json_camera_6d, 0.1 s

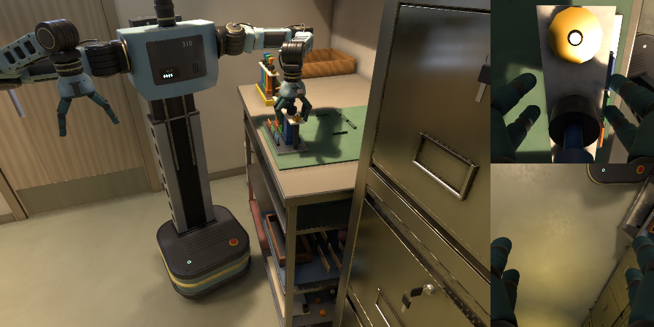R -423 -110 819, 6 85 52, 87 -30 39, 112, tips 19 -66 131, 19 66 131, -19 66 131, -19 -66 131. L 165 -162 1067, 6 85 53, -99 12 -9, 68, tips 18 42 131, 19 -42 131, -19 -42 131, -19 42 131. Base. Camera 1402, -6 -85 -52
{"right": {"position": [-0.423, -0.110, 0.819], "rotation": [-0.482, -0.435, 0.760, 0.874, -0.296, 0.385], "gripper": 0.112, "thumb": [0.019, -0.066, 0.131], "index": [0.019, 0.066, 0.131], "middle": [-0.019, 0.066, 0.131], "ring": [-0.019, -0.066, 0.131]}, "left": {"position": [0.165, -0.162, 1.067], "rotation": [0.141, 0.517, -0.844, -0.988, 0.125, -0.088], "gripper": 0.068, "thumb": [0.018, 0.042, 0.131], "index": [0.019, -0.042, 0.131], "middle": [-0.019, -0.042, 0.131], "ring": [-0.019, 0.042, 0.131]}, "base": [0.000, 0.000, 0.000]}

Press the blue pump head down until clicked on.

{"right": {"position": [-0.424, -0.109, 0.819], "rotation": [-0.482, -0.437, 0.759, 0.874, -0.295, 0.386], "gripper": 0.112, "thumb": [0.019, -0.066, 0.131], "index": [0.019, 0.066, 0.131], "middle": [-0.019, 0.066, 0.131], "ring": [-0.019, -0.066, 0.131]}, "left": {"position": [0.164, -0.155, 1.071], "rotation": [0.140, 0.518, -0.844, -0.988, 0.124, -0.088], "gripper": 0.069, "thumb": [0.018, 0.043, 0.131], "index": [0.019, -0.042, 0.131], "middle": [-0.019, -0.042, 0.130], "ring": [-0.019, 0.042, 0.131]}, "base": [0.000, 0.000, 0.000]}
